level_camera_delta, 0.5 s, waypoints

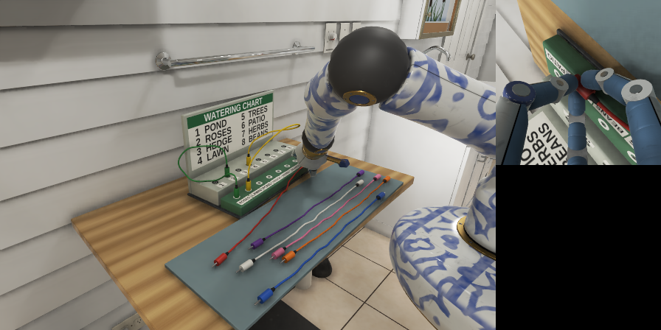R 182 396 877, 9 61 79, -78 54 -32, 8, tips 0 -9 145, 12 5 146, -13 6 146. Base. Camera 446, -1 42 91, 100 1 0

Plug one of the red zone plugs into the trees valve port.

R492505498526523478505t500498500i503501500m498501500
